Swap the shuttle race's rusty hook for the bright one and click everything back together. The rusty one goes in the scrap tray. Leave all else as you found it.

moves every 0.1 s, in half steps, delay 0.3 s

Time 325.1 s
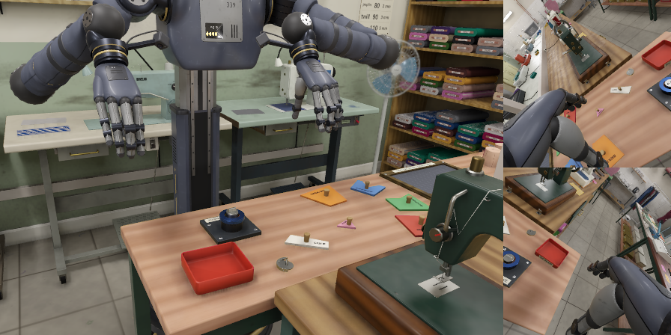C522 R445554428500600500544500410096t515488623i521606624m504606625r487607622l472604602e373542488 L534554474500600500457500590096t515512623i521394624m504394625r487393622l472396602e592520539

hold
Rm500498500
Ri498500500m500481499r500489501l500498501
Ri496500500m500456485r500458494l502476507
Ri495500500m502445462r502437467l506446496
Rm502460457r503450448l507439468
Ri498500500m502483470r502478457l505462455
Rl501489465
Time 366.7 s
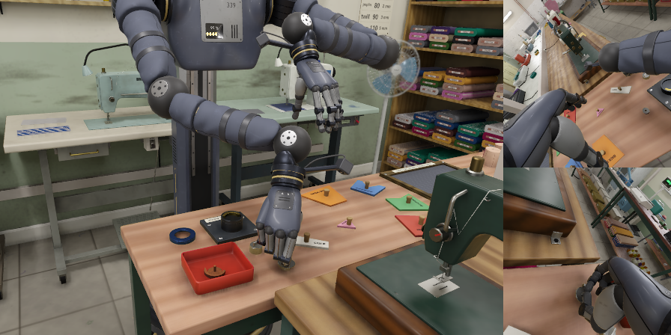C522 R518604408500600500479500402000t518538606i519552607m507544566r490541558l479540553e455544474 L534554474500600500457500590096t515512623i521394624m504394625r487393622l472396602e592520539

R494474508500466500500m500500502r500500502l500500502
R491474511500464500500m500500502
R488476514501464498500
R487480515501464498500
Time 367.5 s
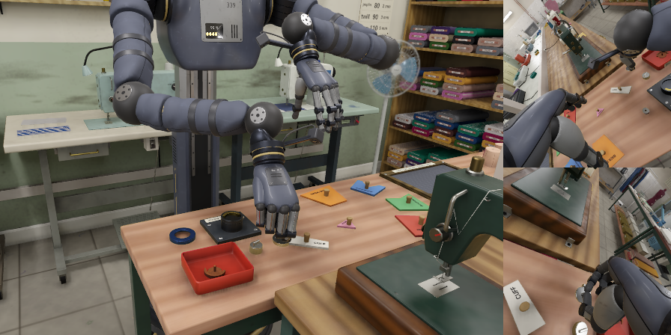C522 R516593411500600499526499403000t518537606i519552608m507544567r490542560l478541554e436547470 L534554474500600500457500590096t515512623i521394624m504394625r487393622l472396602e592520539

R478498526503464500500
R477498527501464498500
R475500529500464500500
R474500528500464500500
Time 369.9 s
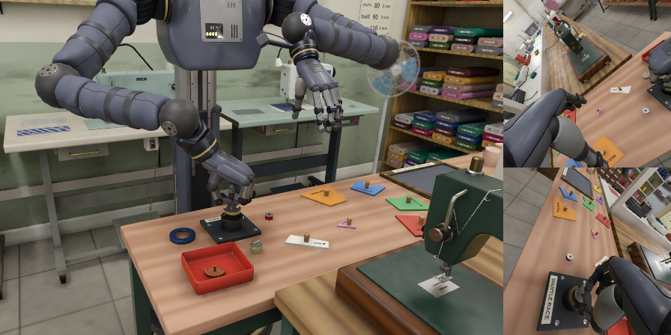C522 R493593438500600500600500510000t518538606i519552608m507544568r490542560l478541554e399538467 L534554474500600500457500590096t515512623i521394624m504394625r487393622l472396602e592520539

R501510498510500501500
R498506499510500501500
R500506500
R503506497
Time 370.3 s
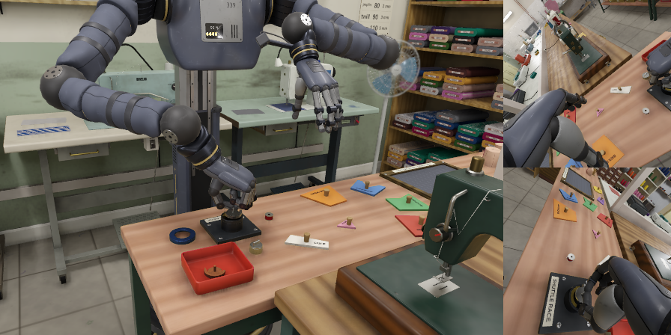C522 R494595438499600507599500511000t518538606i519552608m507544568r490542560l478541554e402539466 L534554474500600500457500590096t515512623i521394624m504394625r487393622l472396602e592520539

R502506494
R504504495498500499500
R504504498491498495500
R502504501484496491500r500500501
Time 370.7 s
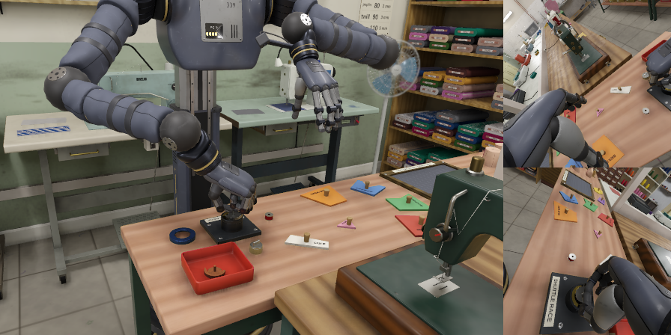C522 R494597437499599511599500511000t517537606i519551607m507544568r490542560l478541554e403540466 L534554474500600500457500590096t515512623i521394624m504394625r487393622l472396602e592520539

R497504503484496491500
R496504505485496495500
R499508504492496503500t500502500
R502510501501496508500i500498500r500500499
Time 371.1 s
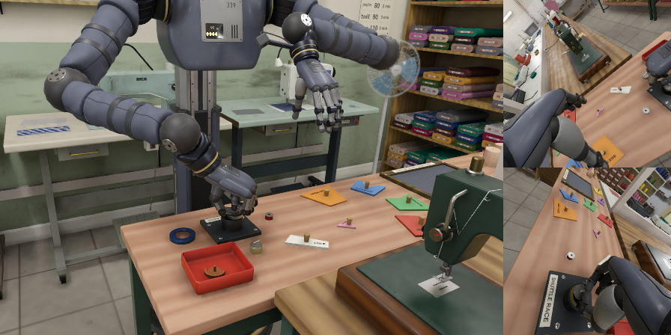C522 R495598436502600505599497512000t518538605i519551607m507544568r490542560l478541554e402541467 L534554474500600500457500590096t515512623i521394624m504394625r487393622l472396602e592520539

R500508500503498508500
Rt500502499i500499500m500500499l501500499
Rt500503499i500498500m500500498r500501498
Ri500498499l500500499
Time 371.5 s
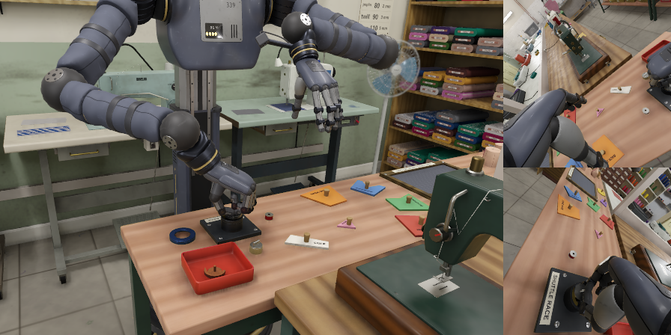C522 R494598437502600499599498515000t517539605i520550606m507544568r490542560l478541554e401541468 L534554474500600500457500590096t515512623i521394624m504394625r487393622l472396602e592520539

hold
R500502503t501501499i500501500m500500501r500499501l500500501
R500496503t500497500i499507501m499499505r500500502l500500503
R502492501t500494501i498511502m500500504r500497504l500499503
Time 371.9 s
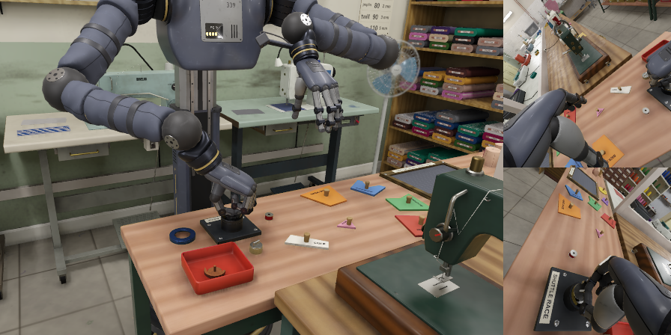C522 R494598437501600500599499516000t517539606i520550606m507544566r490542559l479541553e402541467 L534554474500600500457500590096t515512623i521394624m504394625r487393622l472396602e592520539

R500486500r500497504
R500484500i499508501m500500502r500498504l500500502
R500484500r500500502
R500484500i500501500m500500502r500500502l501500502
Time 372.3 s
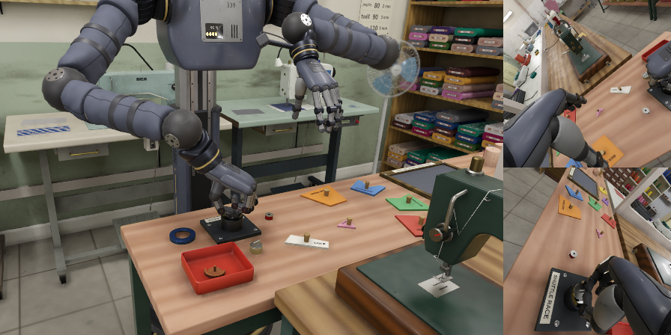C522 R494597437500600500599500516000t517536606i519555607m506543570r490541561l478540556e402540467 L534554474500600500457500590096t515512623i521394624m504394625r487393622l472396602e592520539

R500486500i500499500m500500502r500501502l501499502
R500490500m500500502
R500494500m500500502
hold
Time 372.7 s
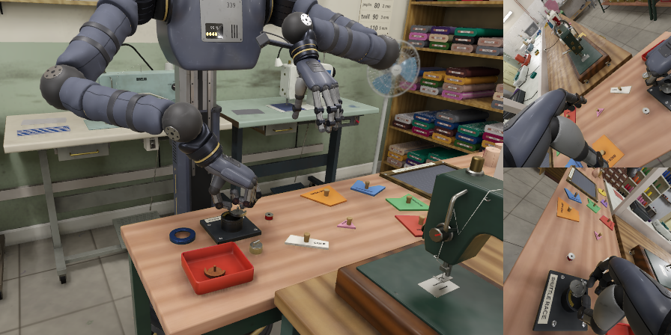C522 R494594437500600500599500516005t517533607i518562608m506544572r490539565l478540558e401539466 L534554474500600500457500590096t515512623i521394624m504394625r487393622l472396602e592520539

hold
hold
R499500502500516500500
R500500503500532500500e482498506
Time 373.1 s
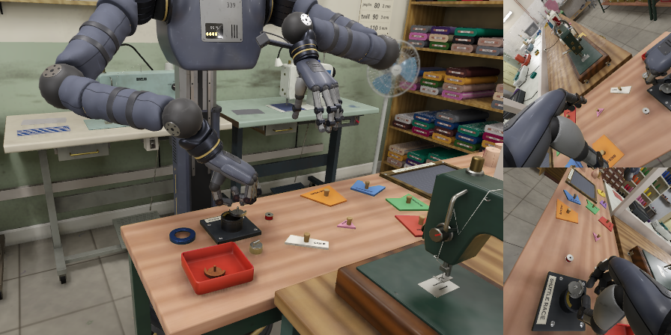C522 R494592437500600500599500516005t517533607i518561608m507543574r490540566l479539559e401539466 L534554474500600500457500590096t515512623i521394624m504394625r487393622l472396602e592520539

R502500507500538500500
R505498510500536500500
R504500511500536500500
R504500511500538500500
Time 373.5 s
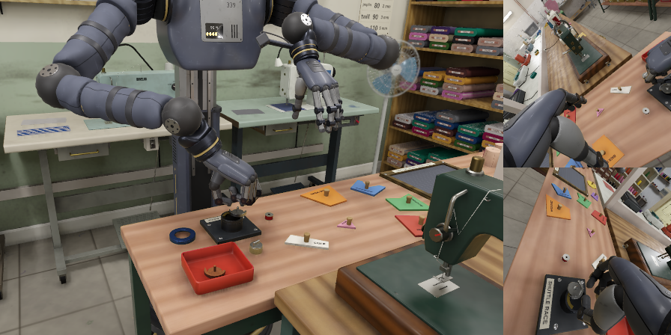C522 R494592437500600500600500500005t517533607i518561608m507544574r490540566l479539559e399538467 L534554474500600500457500590096t515512623i521394624m504394625r487393622l472396602e592520539

R504500511500538500500
R504500511500536500500
R503500508500536500500
R502500504500538500500
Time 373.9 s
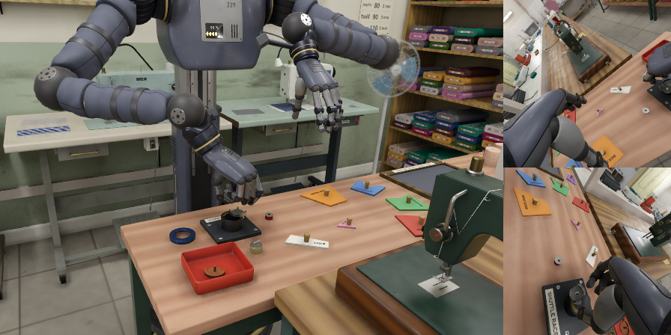C522 R495592440500600500596500472005t517533607i518561608m507544574r490540566l479539559e396540469 L534554474500600500457500590096t515512623i521394624m504394625r487393622l472396602e592520539

R500500503500538500500
R500500500500536500500
R500502500499536502500
R500506500499538502500
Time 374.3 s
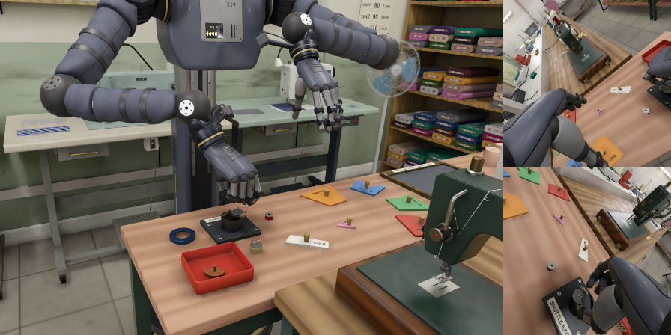C522 R496592441500600500584500446005t517533607i518561608m507544574r490540566l479539559e397545473 L534554474500600500457500590096t515512623i521394624m504394625r487393622l472396602e592520539

R499508502500538500500
R500508503500536500500
R500508500499536502500
R500510500499534502500
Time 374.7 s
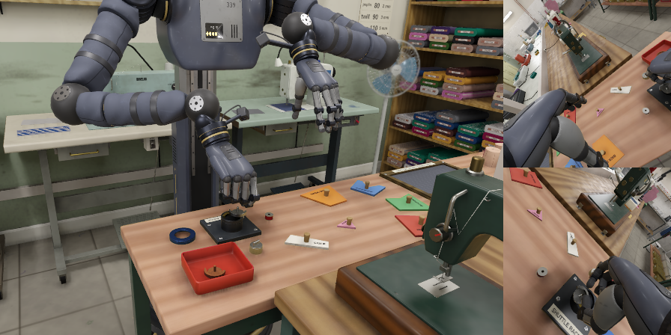C522 R496593441500600500566500425005t517533607i518561608m507544574r490540566l479539559e400550477 L534554474500600500457500590096t515512623i521394624m504394625r487393622l472396602e592520539

R500510500500520500500
R499508502500506500500
R499506502
R500506500
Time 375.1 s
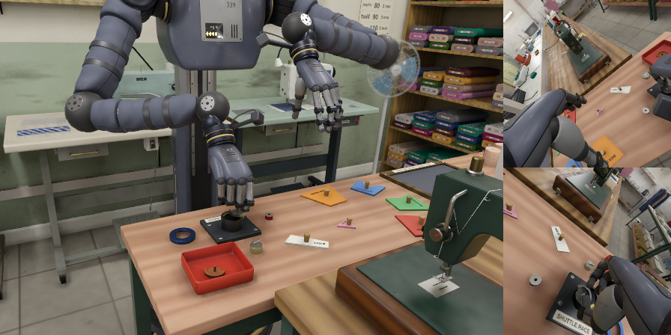C522 R496595441500600500544500410005t517533607i518561608m507544574r490540566l479539559e406556481 L534554474500600500457500590096t515512623i521394624m504394625r487393622l472396602e592520539

hold
R500502500
hold
R500502500
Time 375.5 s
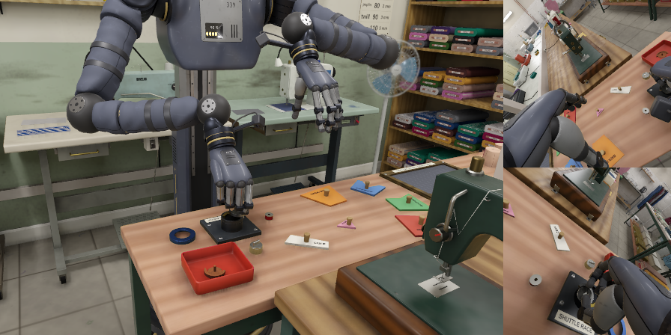C522 R495597441500600500543500410005t517533607i518561608m507544574r490540566l479539559e406557482 L534554474500600500457500590096t515512623i521394624m504394625r487393622l472396602e592520539

hold
hold
Rt500504500i500496500
Rt500505500i500495500
Ri500495500
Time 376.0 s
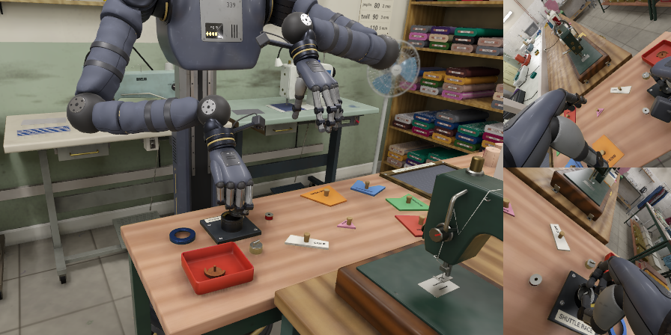C522 R495597441500600500543500410005t517533607i518561608m507544574r490540566l479539559e406557482 L534554474500600500457500590096t515512623i521394624m504394625r487393622l472396602e592520539

Ri500495500
Ri500495500
Rt500501500i500495500
Rt500498499i500499499
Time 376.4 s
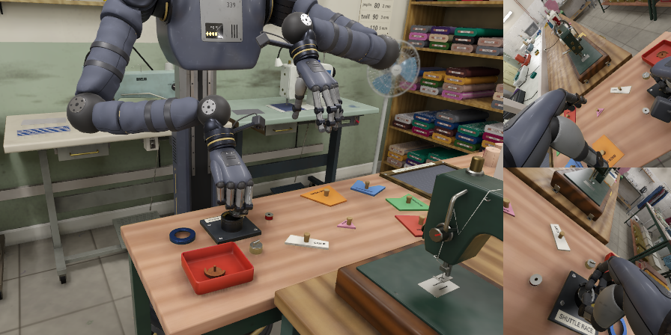C522 R495597441500600500544500410000t517537607i518557608m507544574r490540566l479539559e406557482 L534554474500600500457500590096t515512623i521394624m504394625r487393622l472396602e592520539

Rt501501498i501498498m500500499r500500498l500500499
Rm500500497r500500497l500500498
R500502500t501503499i501497499l500500497
R500504500i500497499m500500497r500500497
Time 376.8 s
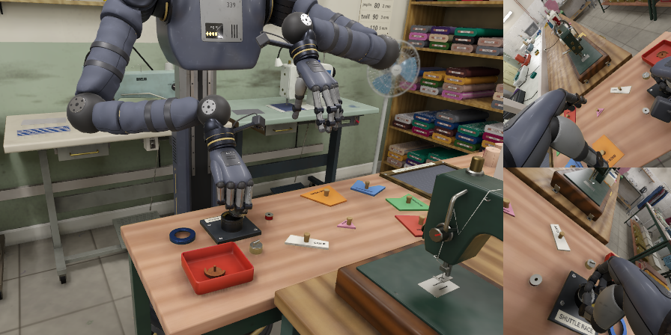C522 R495597441500600500544500410000t517536607i519553608m507544574r490540566l479539559e406557482 L534554474500600500457500590096t515512623i521394624m504394625r487393622l472396602e592520539

Rt500502499m500500497r500500497l501501498
Rm500500497l500501498
R499496502m500500497r500501498
R498488499
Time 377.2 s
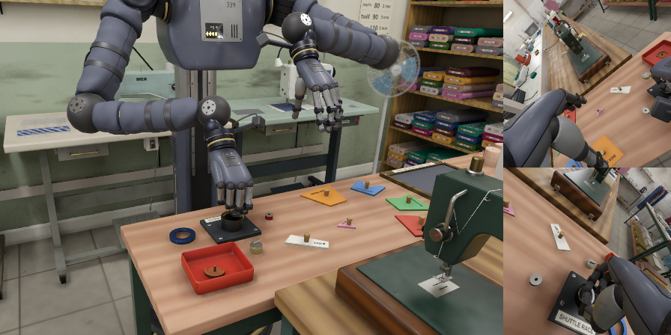C522 R495597441500600500544500410000t518537606i519552608m507544570r490540562l479539556e406557482 L534554474500600500457500590096t515512623i521394624m504394625r487393622l472396602e592520539

R495484493500490500500
R491484489500478500500t500502500
R489486488500470500500m500500501
R490488487500468500500e468468476
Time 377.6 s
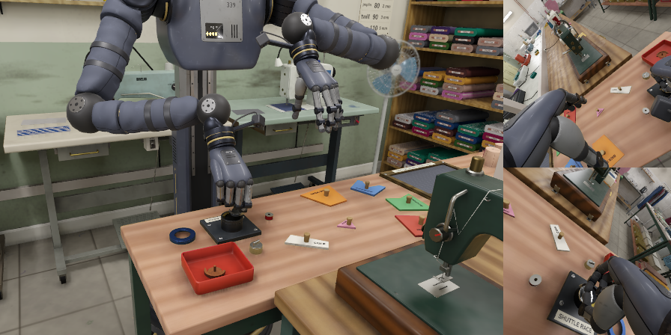C522 R495596441500600500544500410000t518537606i519552608m507544567r490541560l478540554e406557482 L534554474500600500457500590096t515512623i521394624m504394625r487393622l472396602e592520539

R493492489501470498500
R495496496501474498500
R498496499500486500500
R498498499500496500500
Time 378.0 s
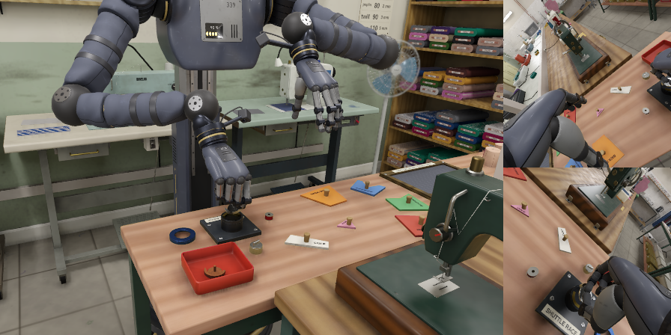C522 R493593438499600500563500422000t518537606i519552608m507544568r490541560l478540554e400551478 L534554474500600500457500590096t515512623i521394624m504394625r487393622l472396602e592520539

hold
hold
R502504501495500509500
R503508503490498518500
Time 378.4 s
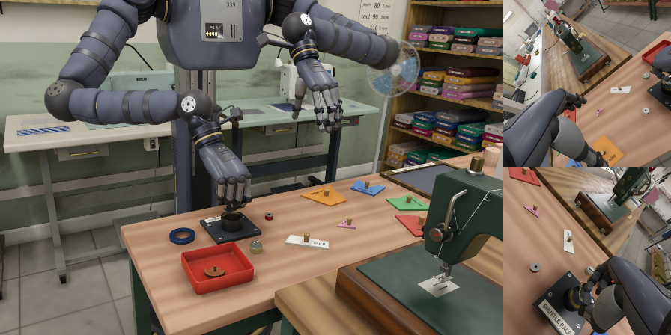C522 R493593438500600500570500429000t518537606i519552608m507544568r490541560l478540554e398548476 L534554474500600500457500590096t515512623i521394624m504394625r487393622l472396602e592520539

R503510503489496522500
R502510501489496522500
R502510501489498522500
R503508503489498519500
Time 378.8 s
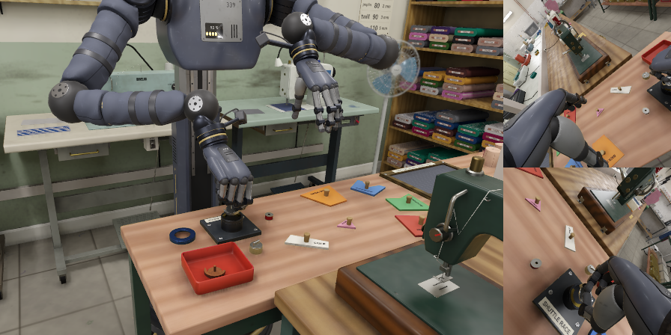C522 R493594438491600495571503429000t518537606i519552608m507544568r490541560l478540554e400549475 L534554474500600500457500590096t515512623i521394624m504394625r487393622l472396602e592520539

R503506503489496519500
R503506503490496521500
R502502501494498513500
hold
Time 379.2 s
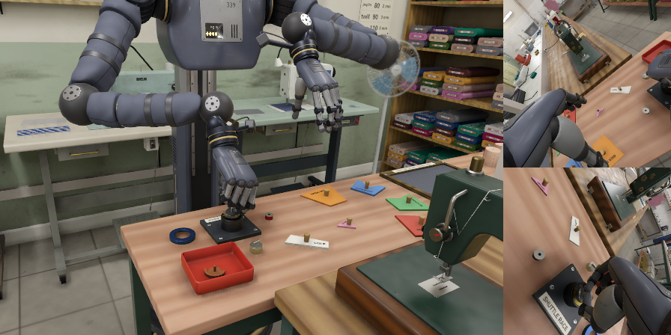C522 R492596438476596487571508430000t518537606i519552608m507544568r490541560l478540554e406550474 L534554474500600500457500590096t515512623i521394624m504394625r487393622l472396602e592520539

hold
R500502500
R501506498
R503506497
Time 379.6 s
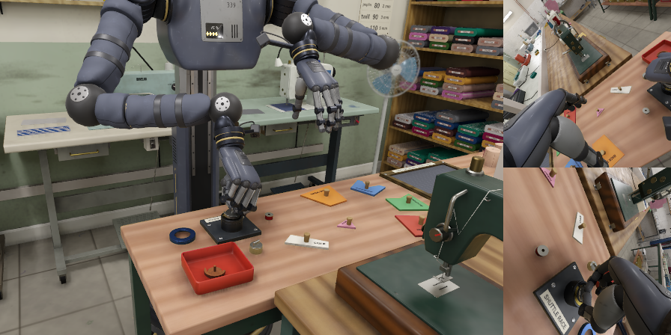C522 R493596438468593483572512431000t518537606i519552608m507544568r490541560l478540554e410550473 L534554474500600500457500590096t515512623i521394624m504394625r487393622l472396602e592520539

R502504494498500499500
R503502497491498495500
R499504502484496491500
R497506503479496487500
